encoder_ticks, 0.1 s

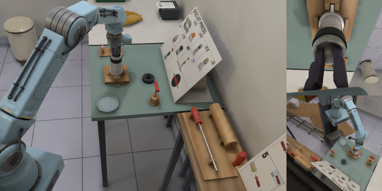R joints 16 49 8 69 -28 73 -68, 682 -132 940, 0 -1 -100, -65 76 0, 15. Torso joints 505. Base. Camera -205 -443 1690, 67 11 -74, 26 -96 8
2231,2611,2141,2835,1732,2877,1277,15,505,0,0,2048

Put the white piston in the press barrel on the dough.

2231,2615,2141,2839,1735,2867,1282,14,505,0,0,2048
